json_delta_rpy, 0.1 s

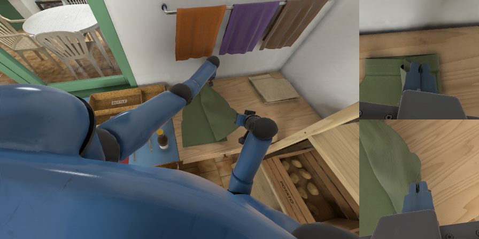R 516 -142 992, 65 14 -75, 20 -98 0, 3. L 816 114 911, 43 14 -89, 30 -95 0, 5. Base. Head 22 60. Camera 92 25 1537, 46 19 -87, 37 -93 0

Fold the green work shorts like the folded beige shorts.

{"right": {"grip": 0.02}, "left": {"grip": 0.02}}
